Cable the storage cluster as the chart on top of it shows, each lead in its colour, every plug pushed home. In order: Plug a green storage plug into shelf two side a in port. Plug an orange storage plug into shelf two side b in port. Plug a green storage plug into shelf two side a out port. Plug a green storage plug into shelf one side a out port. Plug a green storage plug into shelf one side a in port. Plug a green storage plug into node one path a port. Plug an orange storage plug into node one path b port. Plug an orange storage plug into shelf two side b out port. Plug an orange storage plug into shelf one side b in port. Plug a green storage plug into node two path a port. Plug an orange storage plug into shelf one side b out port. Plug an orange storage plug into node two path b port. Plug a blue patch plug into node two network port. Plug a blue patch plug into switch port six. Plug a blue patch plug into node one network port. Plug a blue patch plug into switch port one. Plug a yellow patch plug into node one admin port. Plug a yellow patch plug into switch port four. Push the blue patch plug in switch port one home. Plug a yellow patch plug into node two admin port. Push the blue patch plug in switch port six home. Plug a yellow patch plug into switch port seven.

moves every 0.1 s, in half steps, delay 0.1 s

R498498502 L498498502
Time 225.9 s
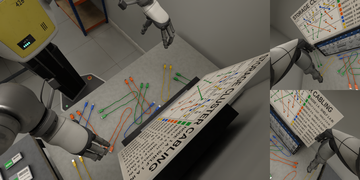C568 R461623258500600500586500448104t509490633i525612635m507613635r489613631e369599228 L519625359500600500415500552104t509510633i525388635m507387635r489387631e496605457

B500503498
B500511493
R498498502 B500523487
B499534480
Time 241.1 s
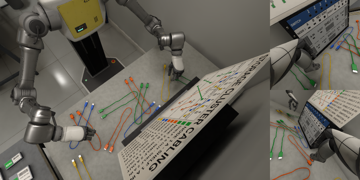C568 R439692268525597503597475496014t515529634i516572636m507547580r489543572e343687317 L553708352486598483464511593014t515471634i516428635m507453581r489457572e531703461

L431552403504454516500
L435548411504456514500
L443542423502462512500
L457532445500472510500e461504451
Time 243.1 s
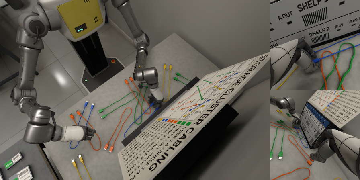C568 R439692269525597503597475496014t515529634i516572636m507547580r489543572e343687317 L526736318478595480428498569014t515471634i516428635m507453581r489457572e509711432

Lt501497500i500501500
Lt501494500i500504500
hold
Lt501494500i500505500
L500504504t501495500i501506500
Lt501496500i501506500
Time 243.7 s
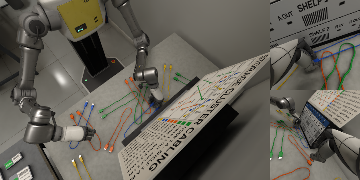C568 R439692268525597504597475495014t515529634i516572636m507547580r489543572e343687317 L526736318478595479428498569008t516466634i516430636m507453581r489457572e509711431

Lt501495500i501507500
Lt501496500i501509499
Lt501496500i501510499
Lt501496500i501511499
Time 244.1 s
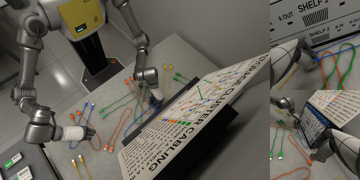C568 R439692268525597504597475496014t515529634i516572636m507547580r489543572e343687317 L526736318478595479428499569002t517461635i517432637m507453581r489457572e509711432

Lt501491497i502515496m500500498r500500498
Lt502481492i504524490m500500496r500500497
L498504504t503473488i506532485r500500497
L498492504t503474488i506530486m500500496r500500497
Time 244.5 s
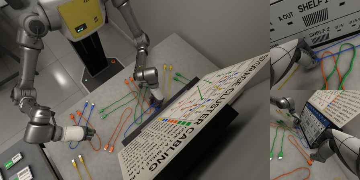C568 R439692268525597504597475495014t515529634i516572636m507547580r489543572e343687317 L526736318478595479428499569000t517460634i517435637m507453579r489457570e509711432

L498478504t503473489i506530487m500500497r500500497
L500470504t502477491i505527489m500500497r500500497
L500470504t501485495i503519494m500500497r500500497
L500482502t501487496i503515495m500500497r500499497
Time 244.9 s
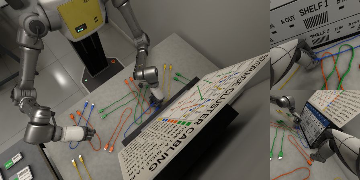C568 R439692268525597504597475496014t515529634i516572636m507547580r489543572e343687317 L526732318478595480428498569000t517460634i517436636m507453574r489457566e510710431

Lt501487496m500500497r500499497
L500498502t501486496m500500497r500499497
Lt502485495m500500497
Lt502485495m500500497r500499498
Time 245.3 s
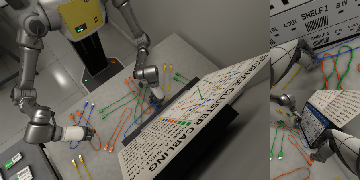C568 R439692268525597504597475495014t515529634i516572636m507547580r489543572e343687317 L526730318478595480428498569000t517461635i518436636m507453571r489456563e510709430

Lt502485495m500499498
hold
L502498504t502485495m500499499r500498499
hold
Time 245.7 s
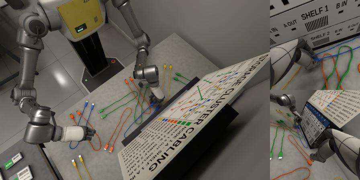C568 R439692268525597504597475496014t515529634i516572636m507547580r489543572e343687317 L526730318478595480428498569001t517461635i518436637m507452568r489455561e510709430

hold
hold
L496480504
L490456504
L484434504
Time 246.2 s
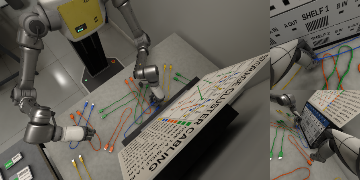C568 R439692268525597504597475495014t515529634i516572636m507547580r489543572e343687317 L526729318478595480428498569001t517461635i518436637m507451568r489453560e510709430

L480418504500502498500
L476404502496506492500t503484494i502516494
L470400500494510488500t503481493i502519493e520474476
L466394500490514484500t503478492i503521492
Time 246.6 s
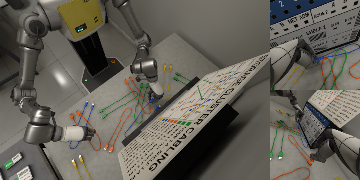C568 R439692268525597504597475495014t515529634i516572636m507547580r489543572e343687317 L522712318480596479429501571001t517460635i518436637m507451568r489453560e512706426

L462392501488518480500t504476491i504524491
L460392499486520480500t504474489i505526489
L460390497486520480500t504472488i503530487
L462392499484520480500t504473488
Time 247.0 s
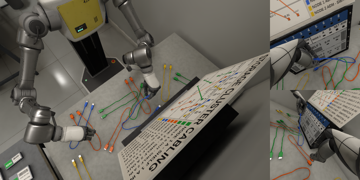C568 R439692268525597504597475496014t515529634i516572636m507547580r489543572e343687317 L513686317492595471441519579000t517459634i518435637m507451568r489453560e517698419

L462392501484520482500t504473488e522458470
L462392501484520482500t504473488e524454470
L462392501482520482500e520454468
L462392501480520482500e516454468
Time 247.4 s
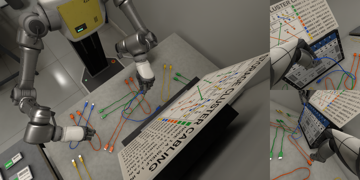C568 R439692268525597504597475496014t515529634i516572636m507547580r489543572e343687317 L506666316500592461455535583000t517459634i517435637m507451568r489453560e520691414

L462392501480522484500e516452468
L462392501480522484500e514450470
L462394501480522486500e512448470
L462394501480522486500
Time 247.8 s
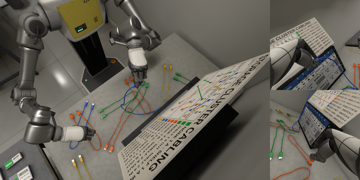C568 R439692268525597504597475496014t515529634i516572636m507547580r489543572e343687317 L498642315504585448474551582000t517459634i517435637m507451568r489453560e524680407

L464394501478522486500
L464392501478522486500
L464392501478524488500
L466392500476524490500
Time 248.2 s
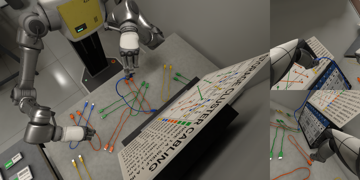C568 R439692268525597504597475495014t515529634i516572636m507547580r489543572e343687317 L490619314503576435494565576000t517459634i517435637m507451568r489453560e526668400

L466392500476524490500
L466394500476524490500
L466396500476524490500
L468400500476524492500
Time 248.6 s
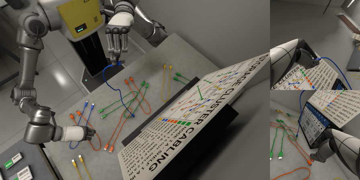C568 R439692268525597504597475496014t515529634i516572636m507547580r489543572e343687317 L482595313496564423512576563000t517459634i517435637m507451568r489453560e527656395

L472410502478522494500
L480432502482516496500
L486454502488510498500
L494476502
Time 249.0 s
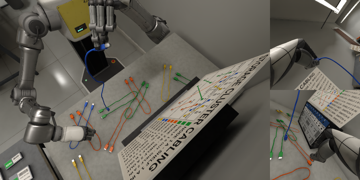C568 R439692268525597504597475495014t515529634i516572636m507547580r489543572e343687317 L475576312487553416525584548000t517459634i517435637m507451568r489453560e527646392

L498492504496502500500
hold
hold
hold
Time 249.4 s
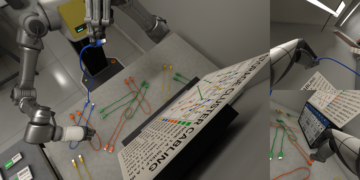C568 R439692268525597504597475495014t515529634i516572636m507547580r489543572e343687317 L474573312485550415526585545000t517459634i517435637m507451568r489453560e526645391

hold
hold
L500498506
hold
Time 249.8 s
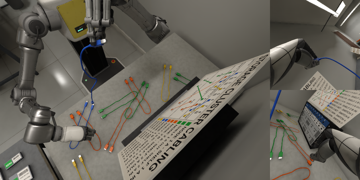C568 R439692268525597504597475496014t515529634i516572636m507547580r489543572e343687317 L474574312485550415526585545000t517459634i517435637m507451568r489453560e526645391

hold
hold
hold
hold
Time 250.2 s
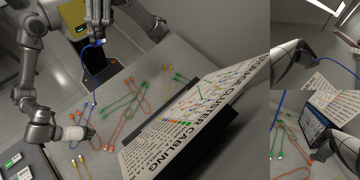C568 R439692268525597504597475496014t515529634i516572636m507547580r489543572e343687317 L474574312485550415526585545000t517459634i517435637m507451568r489453560e526645391

hold
hold
hold
hold
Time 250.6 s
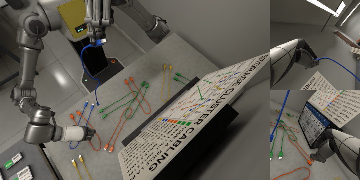C568 R439692268525597504597475495014t515529634i516572636m507547580r489543572e343687317 L474574312485550415526585545000t517459634i517435637m507451568r489453560e526645391

hold
hold
hold
hold
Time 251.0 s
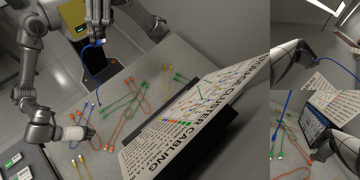C568 R439692268525597504597475496014t515529634i516572636m507547580r489543572e343687317 L474574312485550415526585545000t517459634i517435637m507451568r489453560e526645391

hold
hold
hold
hold
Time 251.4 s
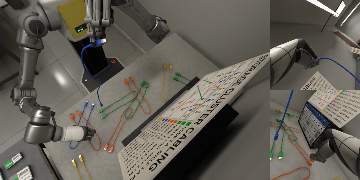C568 R439692268525597504597475496014t515529634i516572636m507547580r489543572e343687317 L474574312485550415526585545000t517459634i517435637m507451568r489453560e526645391

hold
hold
hold
hold
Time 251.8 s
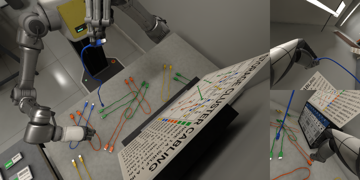C568 R439692268525597504597475495014t515529634i516572636m507547580r489543572e343687317 L474574312485550415526585545000t517459634i517435637m507451568r489453560e526645391

hold
hold
hold
hold
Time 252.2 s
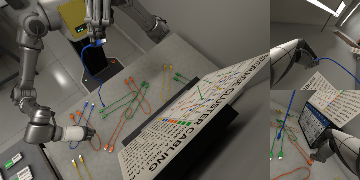C568 R439692268525597504597475495014t515529634i516572636m507547580r489543572e343687317 L474574312485550415526585545000t517459634i517435637m507451568r489453560e526645391

hold
hold
hold
hold
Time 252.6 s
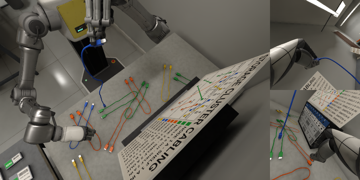C568 R439692268525597504597475495014t515529634i516572636m507547580r489543572e343687317 L474574312485550415526585545000t517459634i517435637m507451568r489453560e526645391

hold
hold
hold
hold
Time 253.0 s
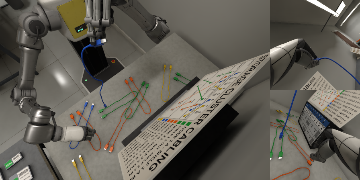C568 R439692268525597504597475496014t515529634i516572636m507547580r489543572e343687317 L474574312485550415526585545000t517459634i517435637m507451568r489453560e526645391

hold
hold
hold
hold
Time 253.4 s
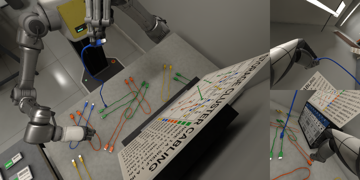C568 R439692268525597504597475496014t515529634i516572636m507547580r489543572e343687317 L474574312485550415526585545000t517459634i517435637m507451568r489453560e526645391

hold
hold
hold
hold
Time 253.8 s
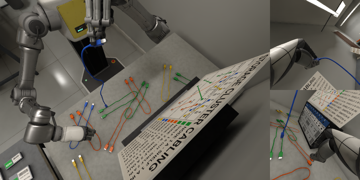C568 R439692268525597504597475496014t515529634i516572636m507547580r489543572e343687317 L474574312485550415526585545000t517459634i517435637m507451568r489453560e526645391

hold
hold
hold
hold
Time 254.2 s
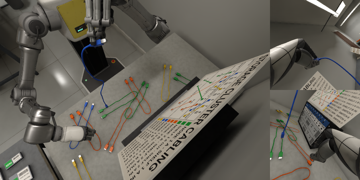C568 R439692268525597504597475496014t515529634i516572636m507547580r489543572e343687317 L474574312485550415526585545000t517459634i517435637m507451568r489453560e526645391

hold
hold
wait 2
L514500520504500500500
L531502538508498498500
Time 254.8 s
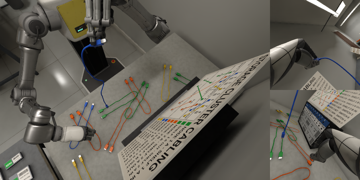C568 R439692268525597504597475496014t515529634i516572636m507547580r489543572e343687317 L474574312485550415526585545000t517459634i517435637m507451568r489453560e526645391

L551502557512496498500
L569502573516496496500
L577504583518496496500
L579506587520496496500
